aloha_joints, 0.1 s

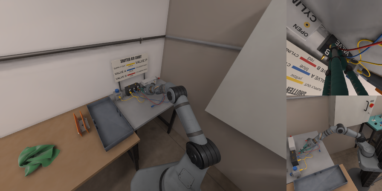R joints 57 -64 56 70 94 21 -26, 833 42 58, 76 40 -52, -46 -24 -85, 16. Torso joints 672. Head -10 40. Camera 24 154 657, 76 -13 -64, -17 -99 0
[0.996, -1.117, 0.981, 1.217, 1.635, 0.361, -0.448, 0.13, 0.672, -0.171, 0.691]

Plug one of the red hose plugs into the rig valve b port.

[0.950, -1.072, 0.987, 1.206, 1.617, 0.358, -0.426, 0.00, 0.672, -0.174, 0.692]
